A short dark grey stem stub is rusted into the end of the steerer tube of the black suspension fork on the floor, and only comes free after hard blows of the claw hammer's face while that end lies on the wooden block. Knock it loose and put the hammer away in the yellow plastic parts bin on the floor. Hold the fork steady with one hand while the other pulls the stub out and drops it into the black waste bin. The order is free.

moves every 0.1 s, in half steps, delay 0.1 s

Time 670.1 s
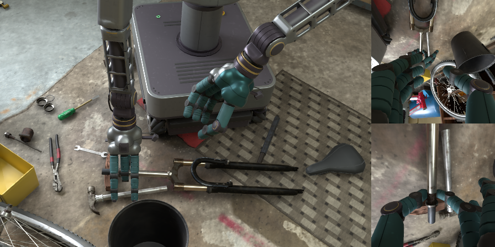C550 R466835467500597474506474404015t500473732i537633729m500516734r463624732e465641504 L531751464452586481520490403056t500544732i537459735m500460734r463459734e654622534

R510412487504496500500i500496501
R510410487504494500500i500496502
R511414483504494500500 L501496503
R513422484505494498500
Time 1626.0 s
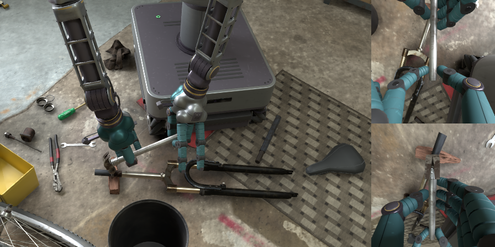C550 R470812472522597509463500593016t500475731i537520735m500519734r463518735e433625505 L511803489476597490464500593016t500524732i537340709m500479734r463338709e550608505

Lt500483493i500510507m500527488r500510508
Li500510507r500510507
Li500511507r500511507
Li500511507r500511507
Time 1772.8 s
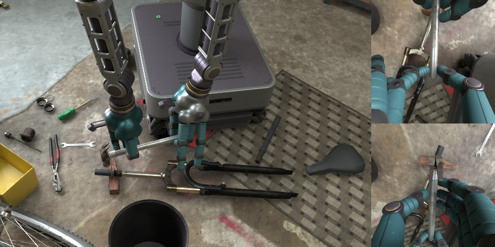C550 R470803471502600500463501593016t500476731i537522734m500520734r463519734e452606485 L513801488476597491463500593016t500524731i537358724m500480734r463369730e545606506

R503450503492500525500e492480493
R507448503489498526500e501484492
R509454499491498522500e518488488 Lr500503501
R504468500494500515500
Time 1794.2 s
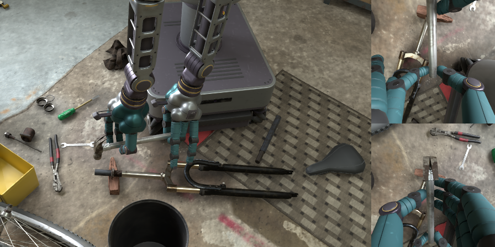C550 R464795473479598502463490592014t500469732i537513734m500512735r463512734e491599476 L507803492476597491463500593015t500523731i537358724m500480733r463375732e543608508

R501496503500500500500t500509497i500495498m500494498r500497499
Rt500501500i500500501m500499500r500499500
Rt500499500i500501500m500501500r500501500
Rt500499500i500501500m500502500r500502500
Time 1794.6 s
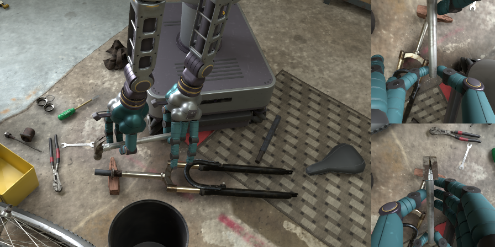C550 R464795473480598502463490593016t500468732i537513734m500512735r463512734e492599476 L507803492476597491463500593014t500523731i537358724m500480733r463375732e543608508

Rt500499499i500502499m500502499r500502499
Rt500496500i500509500m500508500r500508500
Rt500493500i500516501m500516500r500516501
Rt500495500i500514501m500516500r500515501
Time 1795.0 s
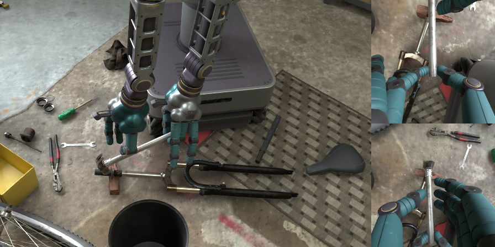C550 R464795473479598502463490592021t500466732i537516734m500515735r463515734e492599476 L507803492476597491463500593014t500522731i537358724m500480733r463375732e543608508

Rt500498500m500511500
Rt500502500i500504500
Rt500503500r500502500
Rt500505500
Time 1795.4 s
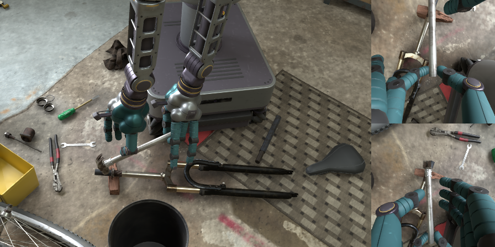C550 R464795473479598502463490592041t500462732i537530735m500530735r463530735e492599476 L507803492476597491463500593014t500522731i537358724m500480733r463375732e543608508

hold
hold
hold
R499504502500500496500m500499500r500499500
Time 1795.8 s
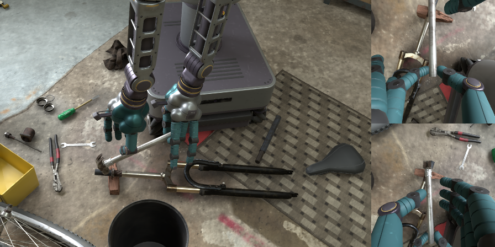C550 R464795473479598502463490592036t500466732i537531735m500531735r463531735e492599476 L507803492476597491463500593014t500522731i537358724m500480733r463375732e543608508

R497516501503502488500t500501500i500499500
R495530502505502478500
R499538497503502471500
R493542501504502469500
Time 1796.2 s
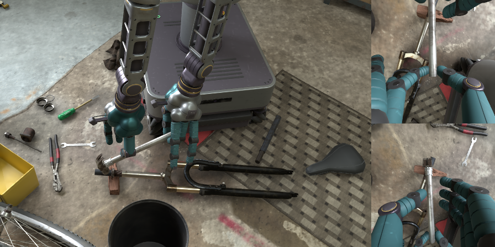C550 R464800473489599505463492593035t500467732i537530735m500530735r463530735e490602477 L507803492476597491463500593014t500522731i537358724m500480733r463375732e543608508

R494544498504502469500
R496540500504502469500
R496538500502502473500
R494530500500502478500
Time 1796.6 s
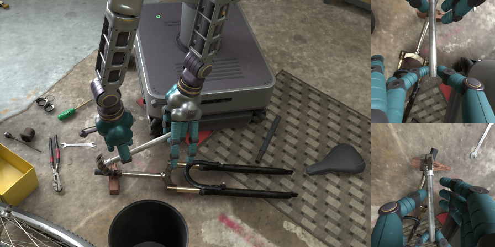C550 R464809473511599509463495593034t500467732i537530735m500530735r463530735e481614483 L507803492476597491463500593014t500522731i537358724m500480733r463375732e543608508

R497522501498500484500
R497512501497500490500
R499506502t500501500
hold
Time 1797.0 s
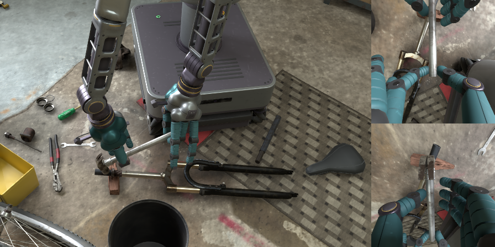C550 R464813473522597510463498593035t500467732i537530735m500530735r463530735e473623488 L507803492477597491463500593014t500522731i537358724m500480733r463375732e543608508

hold
hold
Ri500497500m500497500r500497500
Ri500495500m500494500r500495500
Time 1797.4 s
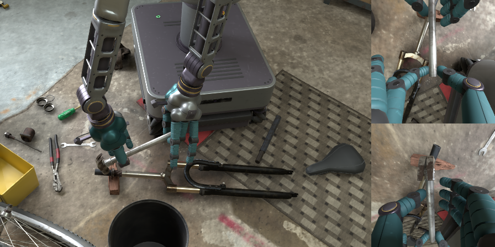C550 R464814473521597510463499593035t500467732i537530735m500530735r463530735e472623489 L507803492476597491463500593014t500522731i537358724m500480733r463375732e543608508

Ri500495500r500495500
Ri500495500m500494500r500495500
Ri500495500m500494500r500495500
Ri500495500m500494500r500495500
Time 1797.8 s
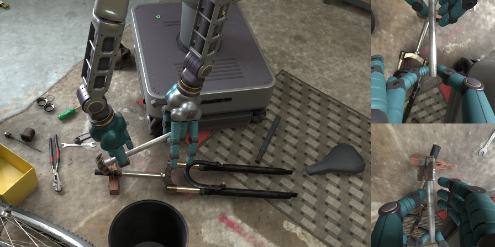C550 R464814473521597510463499593028t500467732i537524735m500523735r463524735e472623489 L507803492476597491463500593014t500522731i537358724m500480733r463375732e543608508

Ri500495500m500494500r500495500
Ri500495500m500494500r500495500
Ri500495500m500494500r500495500
Ri500495500m500494500r500495500
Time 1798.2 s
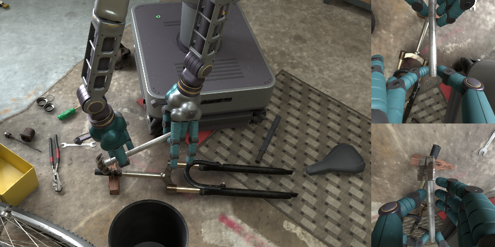C550 R464814473521597510463499593021t500467732i537518735m500516735r463518735e472623489 L507803492476597491463500593014t500522731i537358724m500480733r463375732e543608508

Ri500495500m500494500r500495500
Ri500495500r500494500
Ri500495500m500499499r500494500
Rt500505498i500499499m500496498r500498499
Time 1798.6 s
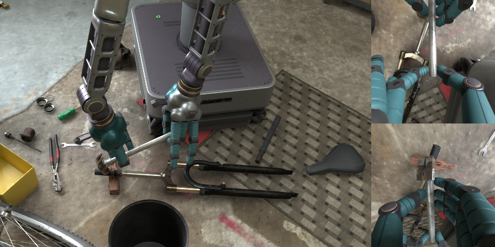C550 R464814473521597510463499593017t500467732i537513735m500512736r463513735e472623489 L507803492476597491463500593014t500522731i537358724m500480733r463375732e543608508

R500496500t500513496i500496498m500493497r500496497
Rt500519493i500493496m500490496r500493496
Rt500520493i500492496m500489495r500491496
Ri500491496m500488495
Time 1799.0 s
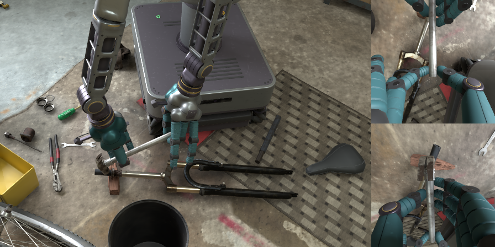C550 R464814473521597510463499593014t500469731i537512734m500512735r463512734e472624489 L507803492476597491463500593014t500522731i537358724m500480733r463375732e543608508

Rr500490496
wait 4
R498492499
hold
hold
hold
Rt500509497i500496498m500494498r500495498 Lm500526488
Rt500501500i500499500m500499500r500499500
Rt500499500i500501500m500501500r500501500
Rt500499500i500502500m500502500r500502500
Rt500498499i500502499m500502499r500502499
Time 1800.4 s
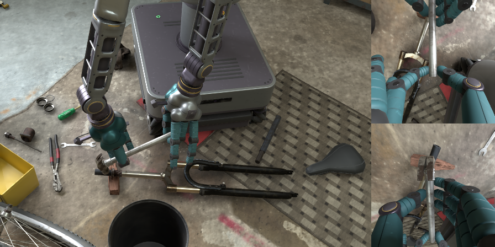C550 R464814473521597510463499593017t500467732i537513734m500513735r463513735e472624489 L507803492476597491463500593014t500522731i537358724m500480733r463375732e543608508

Rt500498499i500503499m500503499r500503499
Rt500495499i500509500m500509499r500510499
Rt500495500i500512501m500513500r500512500
Rt500497500
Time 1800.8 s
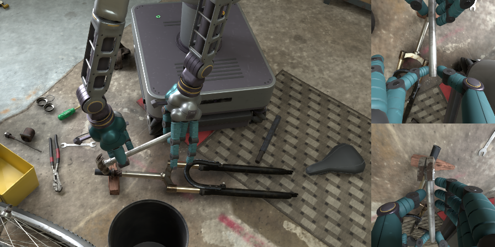C550 R464813473521597510463499593026t500464731i537518734m500518734r463519734e472623489 L507803492476597491463500593014t500522731i537358724m500480733r463375732e543608508

R502496501t500501501i500506501
Rt500503500m500502500
Rt500505500
Rt500505500
Rt500505500
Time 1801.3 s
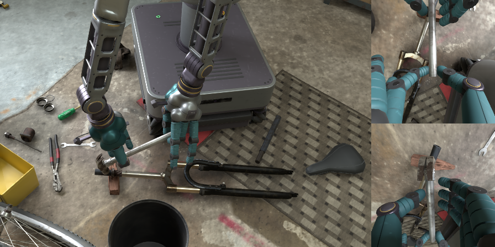C550 R464813473521597510463499593034t500464732i537526735m500527735r463527734e472623489 L507803492476597491463500593014t500522731i537358724m500480733r463375732e543608508

Rt500504500
Rt500504500
R499494502t500504500
R499492502
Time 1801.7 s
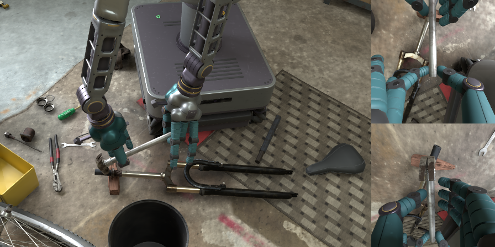C550 R464813472521597510463499593030t500468732i537526735m500527735r463527734e472623489 L507803492476597491463500593014t500522731i537358724m500480733r463375732e543608508

Rt500499500i500495500m500495500r500496500
hold
Ri500494500m500495500r500496500
Ri500494500m500495500r500496501
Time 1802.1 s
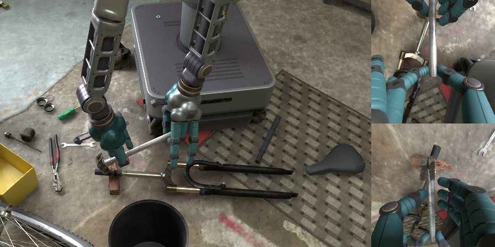C550 R464813473521597510463499593028t500468732i537523735m500524735r463524734e472623488 L507803492476597491463500593014t500522731i537358724m500480733r463375732e543608508

Ri500495500m500495500r500496500
Ri500494500m500495500r500495500
Ri500494500m500495500r500494500
Ri500494500m500495500r500495500
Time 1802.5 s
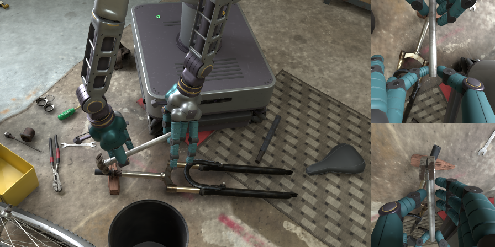C550 R464813473521597510463499593023t500467732i537517735m500518735r463520735e472623488 L507803492476597491463500593014t500522731i537358724m500480733r463375732e543608508

Ri500494500m500495500r500495500
Ri500499500m500495500r500494500
Ri500500499m500499500
Rt500504498i500496498m500498499r500499499
Rt500512496i500492497m500495497r500496497
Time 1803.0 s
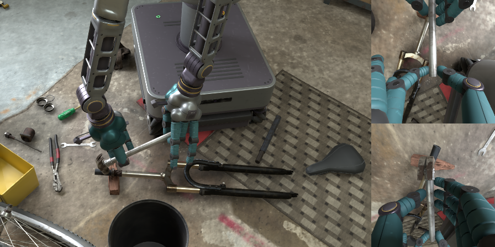C550 R464813473521597510463499593019t500466732i537513735m500513735r463514736e472623488 L507803492476597491463500593014t500522731i537358724m500480733r463375732e543608508

Rt500519494i500488496m500491496r500492496
Rt500521493i500488496m500490496r500490496
Rt500520493
Rt500519493
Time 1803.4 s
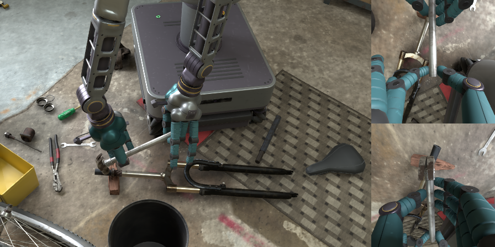C550 R464813473521597510463499593016t500469732i537512735m500513734r463513734e472623489 L507803492476597491463500593014t500522731i537358724m500480733r463375732e543608508

Ri500488495
hold
Lt500488496m500520492
Lt500496499m500507498
Lt500501500m500499500
Lt500501500m500499500
Lt500502499m500499499
Lt500502499m500498499
Lt500503500m500497500
Lt500503500
Li500494496m500498501r500489495
Lt500503501i500489492m500497501r500475486
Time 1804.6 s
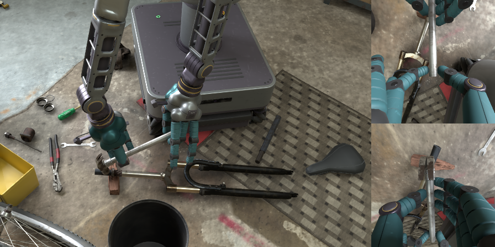C550 R464813473521597510463499593016t500469732i537512735m500513734r463513734e472623488 L507803492476597491463500593022t500527731i537358724m500476733r463375732e543608508

Li500484488r500474485
Lt500502501i500486488r500475483
Li500491492r500485489
Li500493494m500499500r500488491
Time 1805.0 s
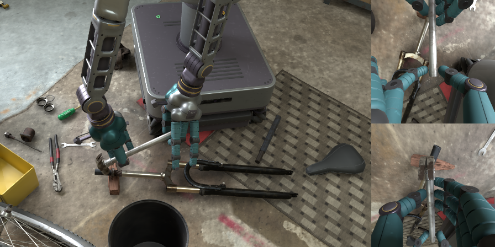C550 R464813473521597510463499593016t500469732i537512735m500513734r463513734e472623488 L507803492476597491463500593027t500529731i537344714m500474734r463349717e543608508

Li500495496
Li500497497r500496497
L500494500t500501500
L500490500i500499499
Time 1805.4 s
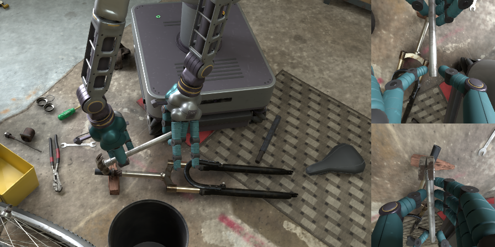C550 R464813473521597510463499593016t500469732i537512735m500513734r463513734e472623488 L507803492476597491463500593028t500530732i537336707m500473734r463336707e543608508

L500488500t500495500i500496497m500504500
Lt500495500
hold
Lt500495500m500504500
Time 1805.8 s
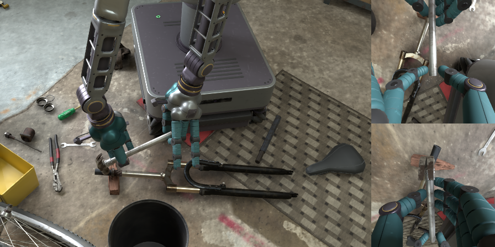C550 R464813473521597510463499593016t500469732i537512735m500513734r463513734e472623488 L507802492476597491463500593024t500527732i537337708m500475734r463336707e542607508

Lt500495500m500504500
Lt500501500m500499500
Lt500495497i500504503m500509496r500502502
Lt500488495i500510508m500520492r500507506
Lt500481492i500510508m500528488r500512510
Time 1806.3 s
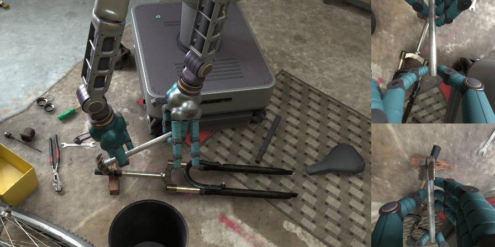C550 R464813473521597510463499593016t500469732i537512735m500513734r463513734e472623488 L507802492476597491463500593018t500524731i537338708m500478734r463337707e543607508

Li500510508r500512509
Li500510507r500510508
Li500510507r500510507
Li500511507r500511507
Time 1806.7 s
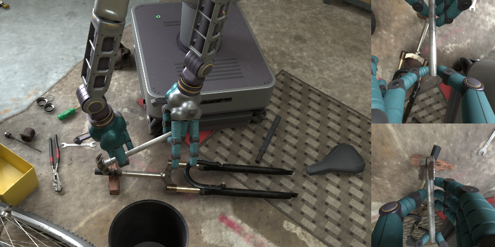C550 R464813473521597510463499593016t500469732i537512735m500513734r463513734e472623488 L507802492476597491463500593015t500523731i537351718m500480733r463350718e543607508

Li500511507r500510506
Li500511506r500510506
Lt500487495i500507504m500520492
Lt500496499i500498499m500507498r500499500
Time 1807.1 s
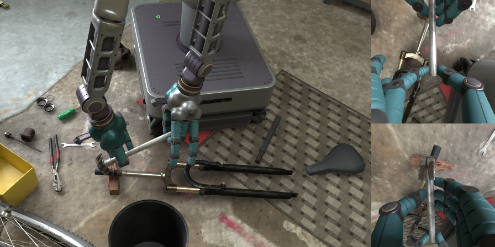C550 R464813473521597510463499593016t500469732i537512735m500513734r463513734e472623488 L507802492476597491463500593015t500523731i537364726m500480733r463363726e543607508

Lt500501500i500493496m500499500r500494497
Lt500501500i500493496m500499500r500494496
Lt500502500m500499500
Lt500502499m500498499
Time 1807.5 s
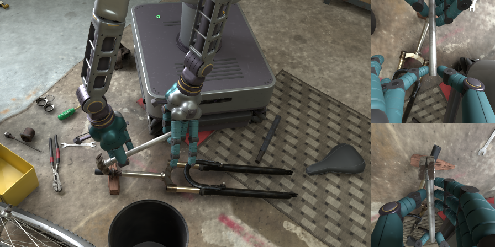C550 R464813473521597510463499593016t500469732i537512735m500513734r463513734e472623488 L507802492476597491463500593019t500525731i537359723m500477734r463359724e543607508

Lt500503499m500497499
hold
Lm500499500
Lt500502501i500492495m500499501r500492495
Lt500502501i500485490m500499501r500485490
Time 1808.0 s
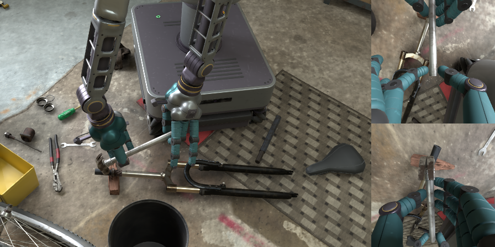C550 R464813473521597510463499593016t500469732i537512735m500513734r463513734e472623489 L507802492476597491463500593025t500528730i537358723m500475733r463358723e543607508

Lt500502501i500483488m500498501r500483487
Li500487490r500487489
Li500492493
Lr500496496
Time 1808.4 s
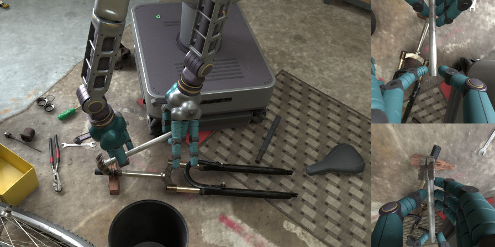C550 R464813473521597510463499593016t500469732i537512735m500513734r463513734e472623488 L507802491476597491463500593028t500529731i537341711m500473734r463345714e543607508

hold
L500494500i500498498
L498492499t500501501i500499499r500494495e492498503
L498492499t500496501m500504501r500488490
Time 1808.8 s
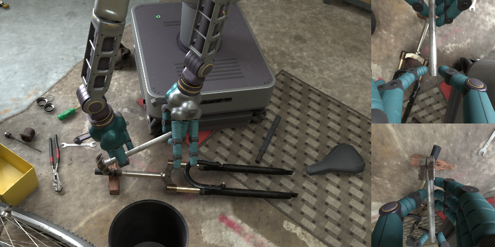C550 R464813473521597510463499593016t500469732i537512735m500513734r463513734e472623488 L507801492476597491463500593028t500529731i537337707m500473734r463347716e543607508

L499494502
Lt500495500m500504500
Lt500494500m500506500r500497497
Lt500494500m500506500
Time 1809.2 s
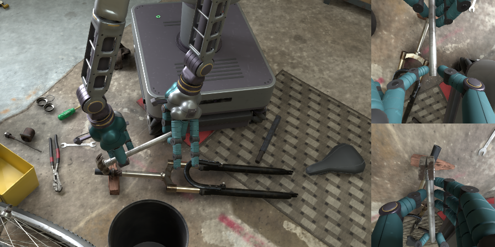C550 R464813473521597510463499593016t500469732i537512735m500513734r463513734e472623489 L506801491476597491463500593022t500526732i537336707m500476735r463336707e541606508

Lt500496498m500505498
Lt500490495i500507506m500516493r500506505
Lt500483492i500510508m500526487r500510508
Lt500481492i500510508m500529487r500510508
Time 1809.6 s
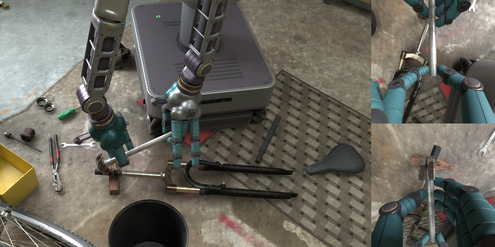C550 R464813473521597510463499593016t500469732i537512735m500513734r463513734e472623489 L506801491476597491463500593018t500524732i537337707m500478735r463337708e541606508

Li500510508r500510508
Li500510507r500510507
Li500511507r500511507
Li500511507r500511507
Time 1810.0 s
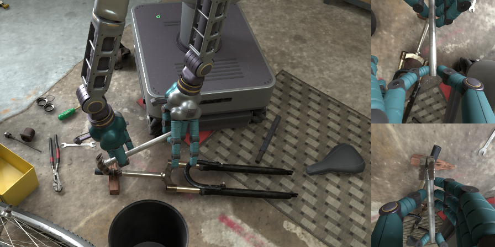C550 R464813473521597510463499593016t500469732i537512735m500513734r463513734e472623489 L506801491476597491463500593016t500523731i537350718m500479734r463350718e541606508

R500494500 Li500511507r500511507
R500488500497500503500 Li500511506r500511506
R497480501495500507500 Li500511506r500511506
R497468501494500515500 L500496504i500511505r500510505
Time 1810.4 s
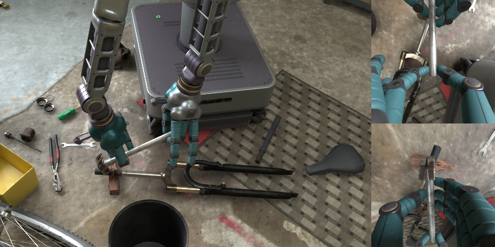C550 R464813473521597509463499593016t500469732i537512735m500513734r463513734e472622488 L506801491476597491463500593016t500523731i537364726m500479734r463363726e541606508

R497456501492500520500 Li500509504r500509504
R500446500491500522500 L501496507
R500450506492500520500
R504456510494500519500e406458503 L501496507
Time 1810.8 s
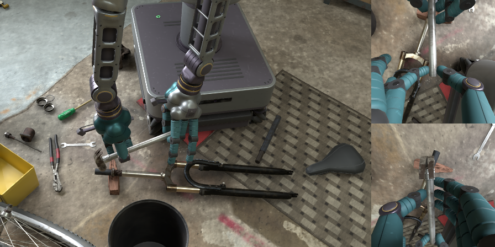C550 R463807473508600503464500593016t500469732i537512735m500513734r463513734e470610482 L506801492476597491463500593016t500523731i537375731m500479734r463375732e540606508

R504456510494500519500 L500498506
R507452503492498519500 L501498507
R506454502491500516500 L500496504
R508462501492500514500e478494506 L500496504
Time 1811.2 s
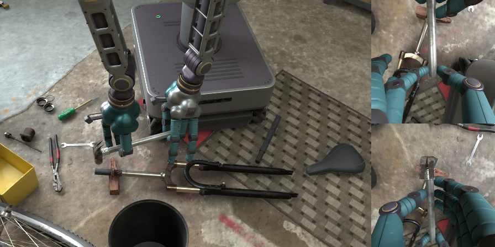C550 R462799474491600498463498593016t500469732i537512735m500513734r463513734e450603484 L506801493476597491463500593015t500523731i537376732m500479734r463376732e539606508

R503472503494500510500e488498504
R504480502
R501488503497502501500
hold
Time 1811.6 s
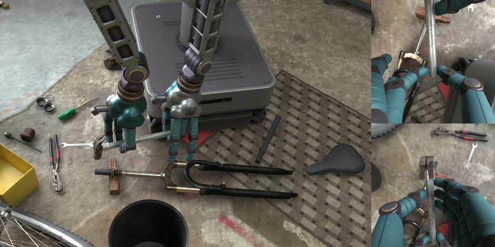C550 R463794474483598494463499593016t500469732i537511735m500513734r463513734e447601485 L506801493476597491463500593015t500522731i537376732m500479734r463376732e539606509

hold
hold
R500492500500500500500
R500496500t500516494i500490496m500492496r500491496
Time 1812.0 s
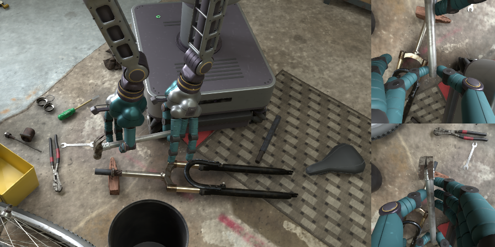C550 R463794474483598494463499593016t500469732i537511735m500513734r463514735e447601485 L506801493476597491463500593015t500522731i537376732m500479734r463376732e539606509

Rt500507498i500496499m500496499r500496499
Rt500499500i500501500m500501500r500501500
Rm500501500
Rt500499499i500501499m500502499r500502499
